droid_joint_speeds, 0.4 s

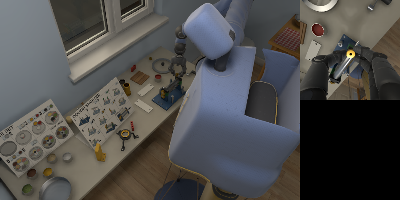R joints 59 98 -100 115 -50 -13 -86, 349 -688 159, 1 0 -100, -99 -15 0, 16, tips 0 -20 177, 15 18 178, -15 18 178. Torso joints 911. Base. Camera 46 692 1523, 23 -60 -77, -93 -35 0

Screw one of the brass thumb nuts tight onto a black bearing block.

[0.05, 0.00, -0.05, -0.01, -0.01, 0.00, 1.78, 0.99, 0.000, 0.000, 0.000, 0.000, -0.003, -0.002, 0.000, 0.000, 0.000, 0.000, 0.000, 0.000, 0.000]
